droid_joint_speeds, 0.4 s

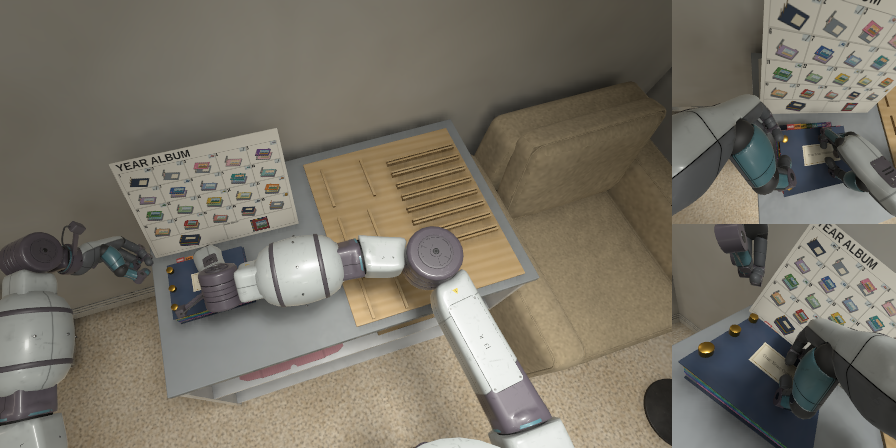R joints 133 -1 -93 84 57 -78 80, 767 319 52, 2 3 -100, 98 18 2, 8, tips 24 39 129, 27 80 131, 9 54 84. L joints 132 62 -84 67 116 -89 34, 797 458 138, -46 -63 -63, -79 -4 62, 16, tips 24 -32 133, 26 -82 135, 8 -54 93. Torso joints 240. Base. Camera 341 113 1080, 42 -12 -90, -29 -96 0

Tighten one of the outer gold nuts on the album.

[0.00, 0.00, 0.00, 0.00, 0.00, 0.00, 0.00, 0.91, 0.000, 0.000, 0.000, 0.000, 0.000, 0.000, 0.000, 0.000, 0.000, -0.02, 0.07, 0.05, 0.28, -0.30, 0.28, -0.39, 0.88, 0.000, -0.005, -0.001, 0.000, -0.007, 0.002, 0.000, 0.000, 0.003, 0.000, 0.000, 0.000, 0.000]
